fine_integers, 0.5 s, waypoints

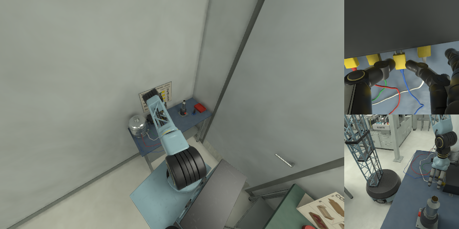R 722 -445 56, 6 -2 -100, -42 -91 0, 19, tips 0 -25 175, 30 94 176, 0 18 177, -30 99 175. Camera -6 146 1222, 45 -48 -75, -72 -69 0
72163,-44497,5583,30572,-6721,963,1910,0,-2471,17512,3034,9392,17628,0,1769,17671,-3034,9868,17502

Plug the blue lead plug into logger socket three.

74421,-45046,5627,30610,-6653,1020,480,0,-267,16650,3034,9486,17613,0,-1303,16135,-3034,9828,17522
